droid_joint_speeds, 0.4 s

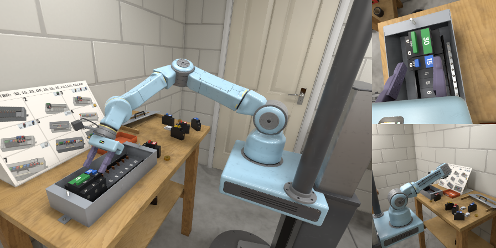R joints 5 70 67 92 -55 28 145, 545 429 993, 0 72 -69, 100 0 0, 50. Torso joints 595. Camera 104 747 1325, 35 -86 -37, -91 -40 6

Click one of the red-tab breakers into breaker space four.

[0.45, -0.13, 0.31, 0.25, 0.04, 0.44, -0.40, 0.30, -0.001]
